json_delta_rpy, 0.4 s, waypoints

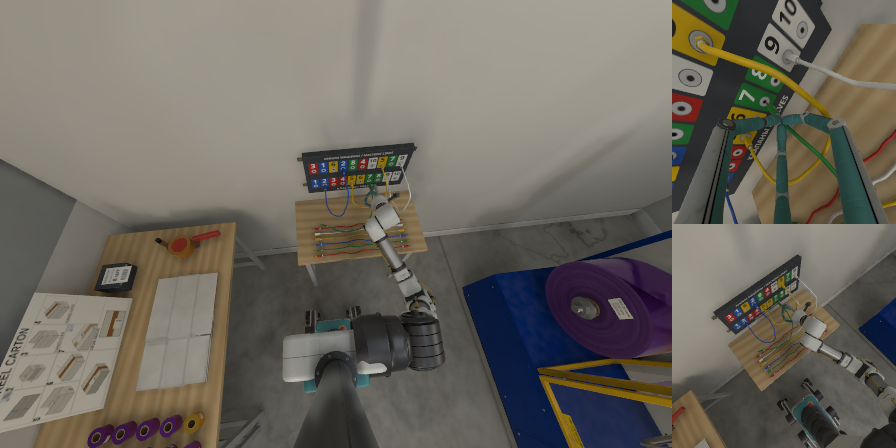R 684 -246 170, 81 2 -59, -59 -1 -81, 4, tips 0 -12 200, 7 -1 196, -6 -1 195. Base. Camera 44 -13 1137, 44 -4 -89, -9 -100 0

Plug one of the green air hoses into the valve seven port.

{"arm": {"position": {"x": 6.6, "y": 0.6, "z": 2.7}, "rotation": {"roll": 0.0, "pitch": -0.2, "yaw": 0.0}, "grip": 0.05, "thumb": {"thumb_x": 0.0, "thumb_y": 3.1, "thumb_z": -0.8}, "index": {"index_x": -17.7, "index_y": -5.2, "index_z": -7.7}, "middle": {"middle_x": 17.2, "middle_y": -5.7, "middle_z": -7.6}}, "base": {"forward": -0.1, "left": 0.0, "turn_left": 0.0}}
